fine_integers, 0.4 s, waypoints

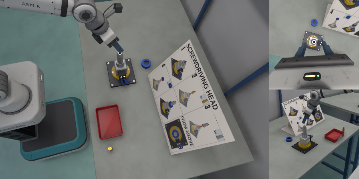R 592 26 242, 40 2 -92, 29 -95 11, 58. Camera 525 -422 806, 14 38 -92, 96 -26 4
59202,2602,24184,29933,4742,6286,5781

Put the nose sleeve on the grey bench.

59497,2442,16915,30783,1017,6305,5781
